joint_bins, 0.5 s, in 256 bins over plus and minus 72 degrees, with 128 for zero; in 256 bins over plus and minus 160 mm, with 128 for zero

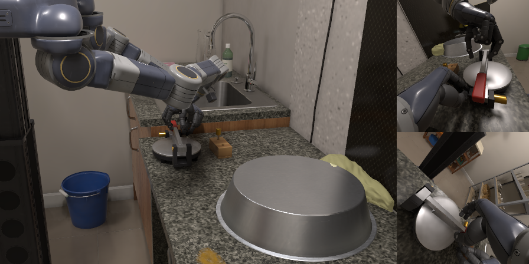R joints -29 74 -70 31 104 -92 -130, 378 229 109, 2 32 -95, -100 0 -2, 42, tips 15 18 125, 24 75 126, 6 75 125, -10 41 62, -22 40 56. L joints 71 75 -121 56 -24 75 92, 412 329 44, -25 -47 -85, -56 78 -27, 0, tips 16 -43 122, 24 -51 126, 5 -49 125, -10 -41 60, -22 -40 55. Torso joints 640. Base. Camera 215 -1152 617, 15 92 -36, 99 -16 1

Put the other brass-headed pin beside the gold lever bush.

157 114 137 150 132 163 121 113 128 128 128 128 128 128 128 128 128 128 128 130 128 128 130 128 128 128 128 128 128 128 0 128 128 128 128 128 128 128 128 128 128 128 128 128 128 128 128 128 128 128
